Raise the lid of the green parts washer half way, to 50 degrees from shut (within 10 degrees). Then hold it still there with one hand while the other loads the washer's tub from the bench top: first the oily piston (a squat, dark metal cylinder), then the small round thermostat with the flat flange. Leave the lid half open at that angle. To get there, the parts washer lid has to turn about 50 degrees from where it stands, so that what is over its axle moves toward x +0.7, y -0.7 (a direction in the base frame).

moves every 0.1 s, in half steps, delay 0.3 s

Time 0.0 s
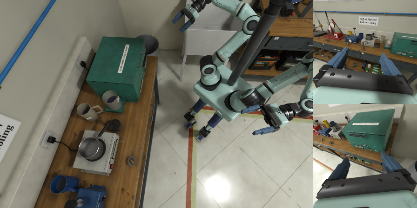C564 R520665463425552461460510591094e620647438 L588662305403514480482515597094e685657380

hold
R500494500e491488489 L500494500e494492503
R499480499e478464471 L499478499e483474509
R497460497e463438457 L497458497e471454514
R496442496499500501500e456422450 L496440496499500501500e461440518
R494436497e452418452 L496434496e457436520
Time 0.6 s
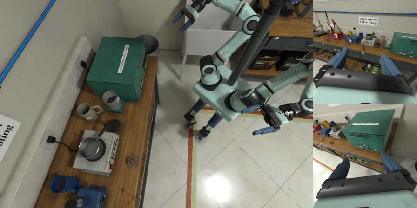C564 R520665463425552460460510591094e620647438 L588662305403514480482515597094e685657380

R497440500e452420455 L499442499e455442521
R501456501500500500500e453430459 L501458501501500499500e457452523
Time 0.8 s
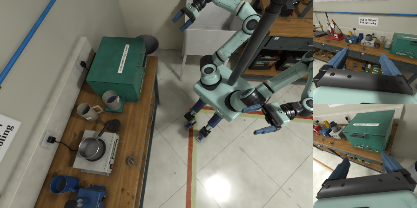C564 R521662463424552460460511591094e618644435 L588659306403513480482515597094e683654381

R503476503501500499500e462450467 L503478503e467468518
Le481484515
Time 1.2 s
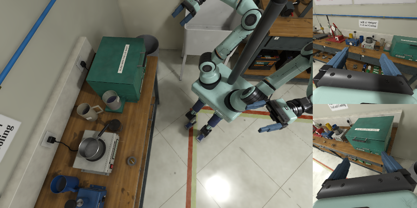C564 R520653463424552460460511591094e610631428 L587649305403513480482515597094e677645384

hold
hold
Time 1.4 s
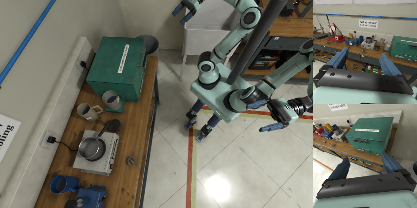C564 R520652463424552461460510591094e608628425 L587649305403514480482515597094e674643386

R466500490507496501500 L486500503496504499460
R436502484516494504500 L478502512492506500460
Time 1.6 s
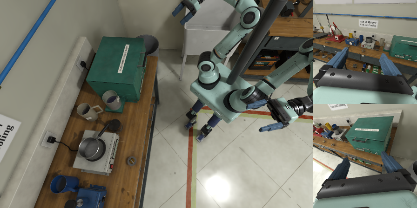C564 R520652463424552461460510591094e608628425 L588649306403514480482515597094e674643386

R400506469523490508500 L470502521486510500460
R381510454527488509500 L463504525484512499486
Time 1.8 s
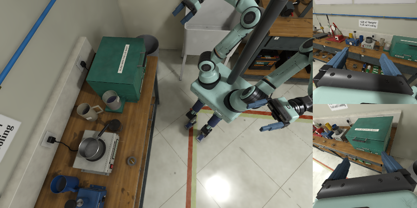C564 R521652463424552461460510591094e608628425 L588649306403514480482515597094e674643386

R373512433529488510500 L457504525482514499500
R376514419526486510500 L453506527480514498500
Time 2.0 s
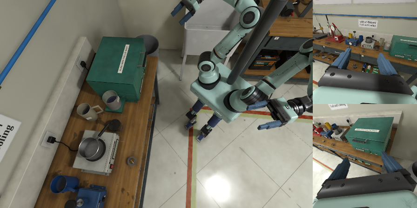C564 R517652462425553461459508591094e606627426 L587649306403514481484516597064e675643385

R385516406523488511500 L450506530479514499500
R393518397520488511500 L450508533479516499500
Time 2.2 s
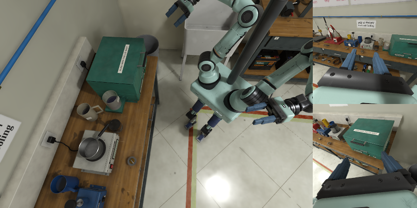C564 R511652461425554462457502590094e603626427 L585649307402513483486519597050e676643384

R402520389517488511500 L446508537476518499500
R408522381513488509500 L445508536474518498500
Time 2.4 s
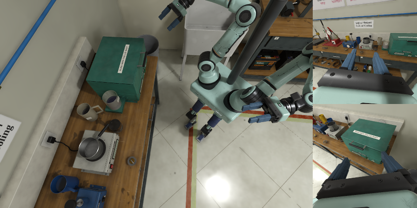C564 R498654454425555464453492588094e600624427 L580650310402513487490525596050e677643382

R415522377510488510500 L440508537473518499500
R422524372507490510500 L439508539473518499500
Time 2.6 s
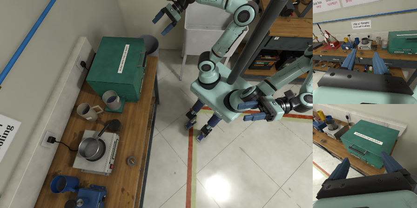C564 R492655449425555464450488586094e597623427 L577650312401512489493530595050e678643379

R428524369505492510500 L436508542473520499500
R432528365503494508500 L436510542472520498500
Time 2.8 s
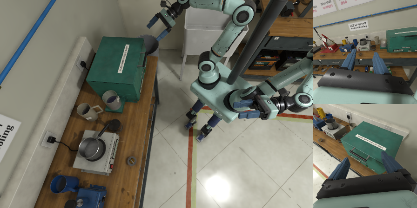C564 R482657438424555465447481583094e595622427 L572651315401512494499537593050e680643375

R436528363502494510500 L435512543472522498500
R440532362500496508500 L435512543470522500500
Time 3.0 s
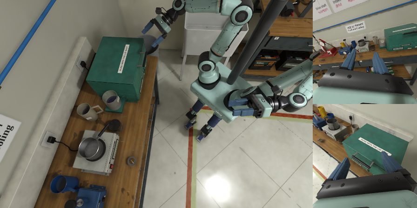C564 R476659428424554464445478581094e592621428 L567651318401512498503544590050e680642371

R445534363497496509500 L434510545470522500500
R449536362495498509500 L432510543470522500500
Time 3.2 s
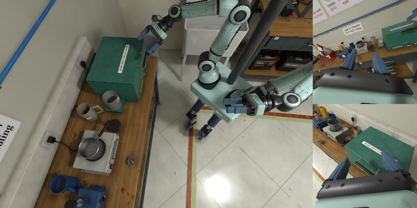C564 R470661418424553463444476579094e588621428 L562652321401512502508550586050e680641365

R452538361493500507500 L432510543469520498500
R453542363493502507500 L432512543469520498500
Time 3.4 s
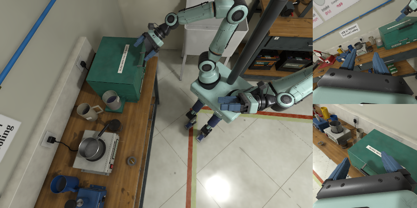C564 R465663407423551462444474578094e584620429 L557653325401513507514557581050e679639359

R456546363492506506500 L434512545469520498500
R457550364492508506500 L433512542472522498500
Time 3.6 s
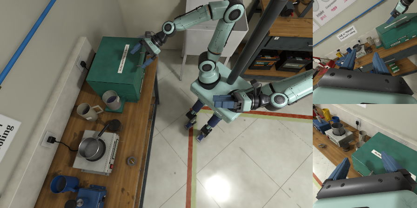C564 R461666397422549461444473578094e579619430 L552654328402514512518563575050e677637353

R459554365490510505500 L435512543472522498500
R460560370489512503500 L433512542472522498500
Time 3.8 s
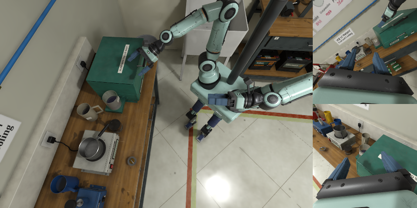C564 R457669386421547460444474579094e571619431 L547655332403516516523569568050e673634347

R462566374487516502500 L436512542472520498500
R464574378487520502500 L438512540472520498500
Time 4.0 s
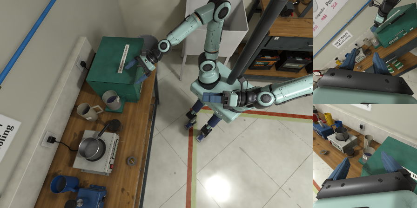C564 R453673376420545461446474580094e562619432 L541656335404518520527575561050e669632343

R465582385487524499500 L440510540473520499500
R465590391487528496500 L442510536473520499500
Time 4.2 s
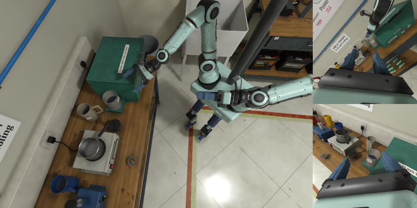C564 R450678365418543462449476583094e550621432 L536657338405520525531579553050e664629339

R468600399487532493500 L443510534476518499500
R470610406488536489500 L447510533476518499500
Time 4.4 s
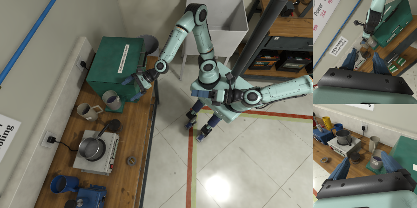C564 R447683356416542465453479586094e536625431 L531658342407523528534582545050e658627336

R472622419488540486500 L450510533479516499500
R475628427488542481500 L453508530479516499500
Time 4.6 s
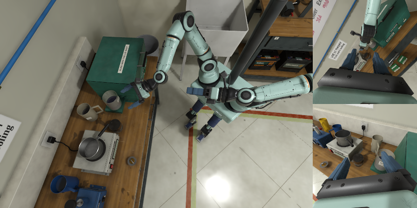C564 R444690347414541469459482589094e522633427 L527658344408525531536585537050e653626334

R478632441488542478500 L456508527479514499500
R482628452488540475500 L460508525482514499500
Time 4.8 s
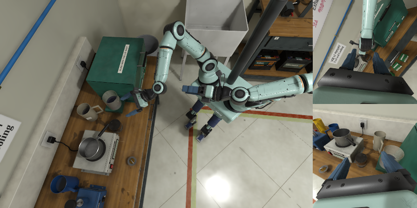C564 R442698339413543476467486593094e512641419 L522659347410528534538588530050e647624332

R485614467489534476500 L464508524483512501500
R489592476489526479500 L467506521486510500500
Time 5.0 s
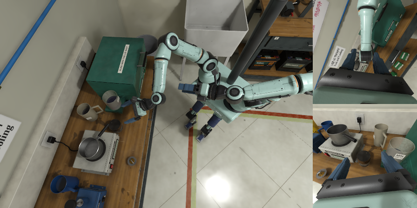C564 R439707333413546484477490597094e505651410 L518660350412530536540589523050e643623331

R494560486494516486500 L478504515
L489502509494504500500
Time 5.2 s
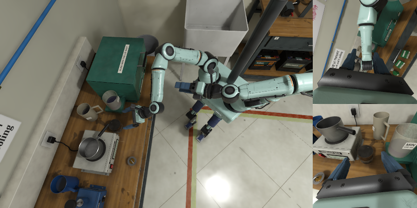C564 R438718329414551492488495599094e501659401 L515661352413532538541590516050e638623330

L497500503
hold
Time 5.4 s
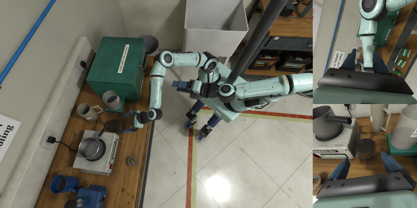C564 R437724327417555497495497600094e499666396 L513661353414534539541590512050e635622329

hold
hold
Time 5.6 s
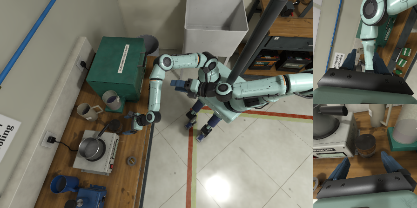C564 R436730326419559500500499600094e499668394 L511662354415535539541591509050e633622329

Re492516506
R500500500e479538516
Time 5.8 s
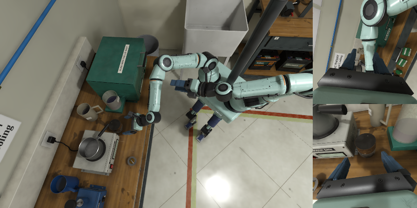C564 R436730326419559500500500600094e499668394 L511662354415535540541591508050e633622329

Re470560524 L500500500
Re465576525
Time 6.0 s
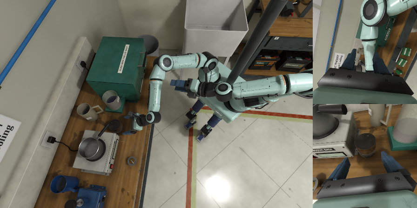C564 R436730326419559500500500600094e499668394 L511662354415535540541591508050e633622329

Re468584525
Re472592521
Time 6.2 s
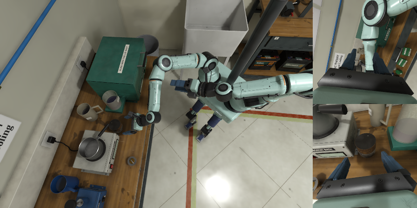C564 R437730325419559500500499600094e498670395 L511662354415535540541591508050e633622329

Re478596515
Re483598509
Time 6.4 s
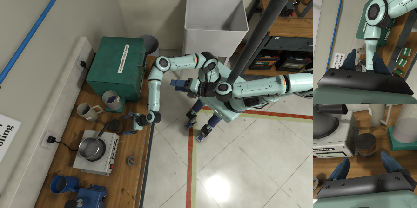C564 R436730325419559500499499600094e495675397 L511661354415535540541591508050e633622329

Re490600505
R497500500e496600499
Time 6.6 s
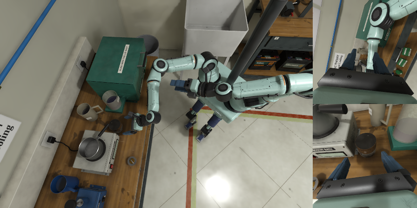C564 R436730325419559500499499600094e493682399 L511662354415535540541591508050e633622329

Re504600493
Re509600487
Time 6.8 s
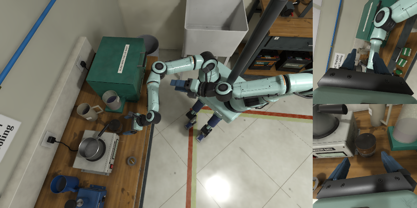C564 R437730325419559500499499600094e491690400 L511662354415535540541591508050e633622329

Re516598482
Re522594477
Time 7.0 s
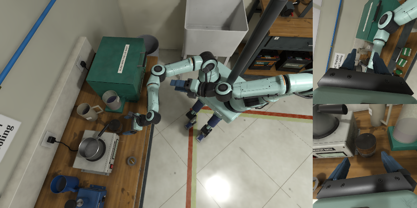C564 R436730325419559500499500600094e491698400 L511662354415535540541591508050e633622329

R499500501499502501500e529590472
Re526570475
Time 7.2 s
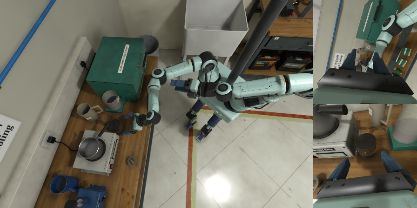C564 R436730325419559500499500600094e491705399 L511662354415535540541591508050e633622329

hold
hold
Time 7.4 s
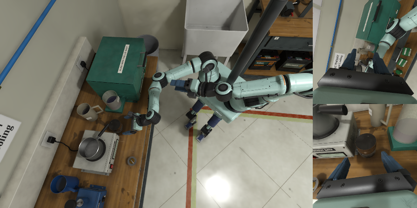C564 R436730325419559500499500600094e492713398 L511662354415535540541591508050e633622329

R500500500
hold
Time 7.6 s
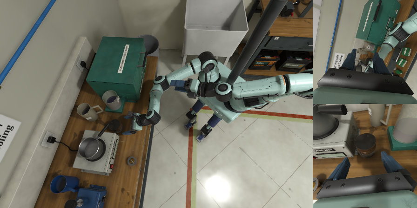C564 R436730326419559500500500600094e495719395 L511662354415535540541591508050e633623329

hold
hold
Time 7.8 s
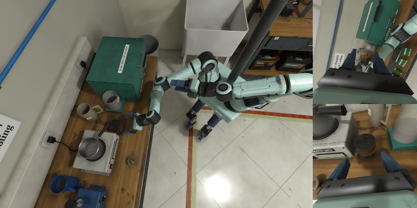C564 R436730326419559500500500600094e496722394 L511662354415535540541591508050e633623329

hold
hold
hold
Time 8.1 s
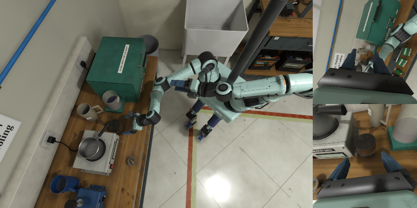C564 R436730326419559500500500600094e496722395 L511662354415535540541591508050e633622329

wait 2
L484510529497500497500
L467522559496500496500
L451532596491498495500e428494507
L444538618490498493500
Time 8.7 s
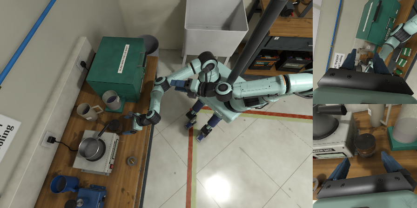C564 R436730326419559500500500600094e496722395 L511662354415535540541591508050e633623329

L445536626490498493500
L445536632490498493500e404492547
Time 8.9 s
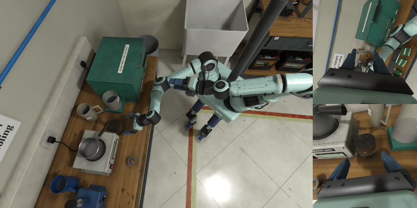C564 R436730326419559500500500600094e496722395 L508663359415536539542590507050e631622329

L446534628490498493500e407496564
L443536628490498493500e409498582
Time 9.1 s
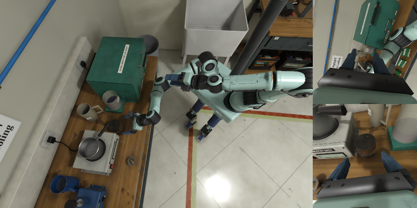C564 R436730326419559500500500600094e496722395 L504666368416539538544590505050e625622329

L439540629490498493500e405504595
L432546628488498492500e398514594
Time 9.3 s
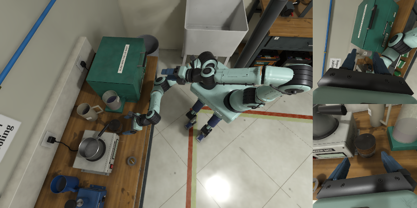C564 R436730326419559500500500600094e496722395 L499669378417542536546589503050e617621332

L422550621488498492500
L412556609490498493500
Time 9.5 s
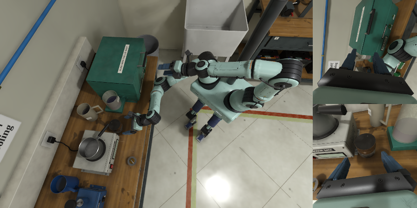C564 R436730326419559500500500600094e496722395 L496671385417543535547588501050e610621338

L404564591490498493500
L396568573
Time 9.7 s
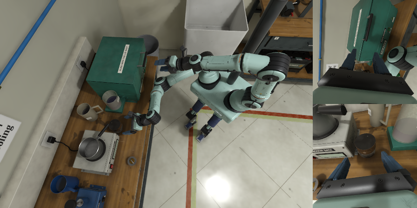C564 R436730326419559500500500600094e496722395 L489676398418547533549587498050e602622345

L405562551496500496500
L419550534
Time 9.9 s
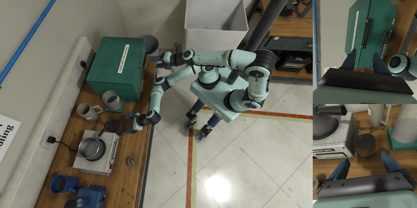C564 R436730326419559500500500600094e495722395 L483680407419550531551586496050e593624352

L445532517
L469516507
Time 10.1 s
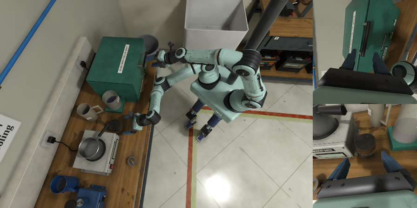C564 R436730326419559500500500600094e496722395 L475686413420552529552585494050e584629357

hold
hold
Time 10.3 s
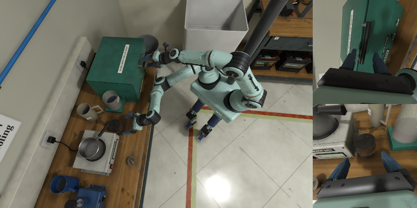C564 R436730326419559500500500600094e496722395 L469690416420553529553584493050e577634360

hold
L500500500500500500460
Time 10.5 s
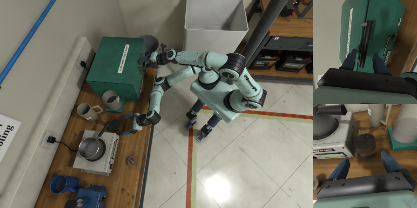C564 R436730326419559500500500600094e496722395 L466691416420553529553584493050e573637361

L500500500500500500460
L500500500500500500460
L503502500500500500485
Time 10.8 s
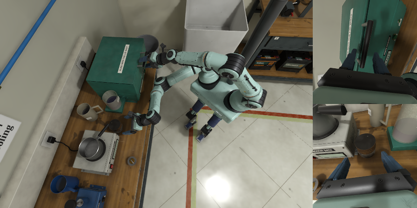C564 R436730326419559500500500600094e496722395 L466691416420552529553585493050e573637361

hold
L503504500
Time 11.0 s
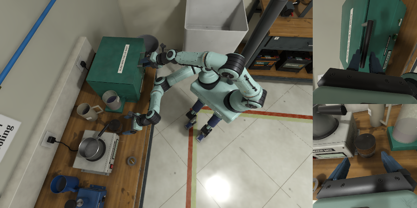C564 R436730326419559500500500600094e496722395 L466691416420552529553585493015e573637361

hold
hold
